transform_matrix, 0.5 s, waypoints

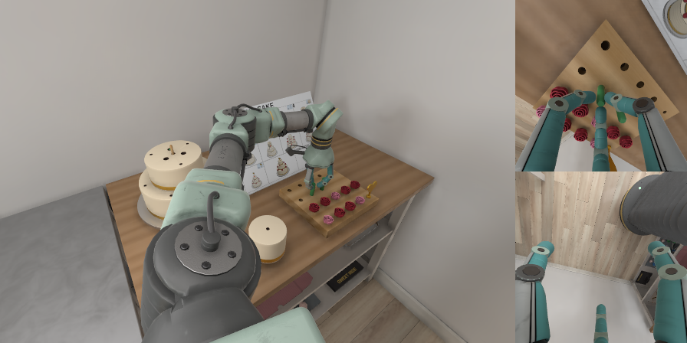R 386 -351 358, 0 0 -100, 0 100 0, 142, tips 0 -82 147, 71 41 147, -71 41 147. L 445 612 86, 0 0 -100, 2 100 0, 17, tips 0 15 146, 15 -9 146, -15 -9 146. Base. Head 70 37. Camera 54 83 611, 27 75 -60, 94 -34 0
right matrix: -1.000 0.001 0.000 0.386 0.001 1.000 0.001 -0.351 0.000 0.001 -1.000 0.358; gripper: 0.142; thumb: 0.000 -0.082 0.147; index: 0.071 0.041 0.147; middle: -0.071 0.041 0.147
left matrix: -1.000 0.015 0.003 0.445 0.015 1.000 0.003 0.612 -0.003 0.004 -1.000 0.086; gripper: 0.017; thumb: 0.000 0.015 0.146; index: 0.015 -0.009 0.146; middle: -0.015 -0.009 0.146
base: 0.000 0.000 0.000
head: 1.223 0.645

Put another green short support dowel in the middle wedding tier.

right matrix: -1.000 0.001 -0.001 0.385 0.001 1.000 0.001 -0.351 0.001 0.001 -1.000 0.358
left matrix: -1.000 0.015 0.005 0.445 0.015 1.000 0.004 0.612 -0.005 0.004 -1.000 0.083; gripper: 0.000; thumb: 0.000 0.008 0.145; index: 0.007 -0.004 0.144; middle: -0.006 -0.004 0.144
head: 1.221 0.646
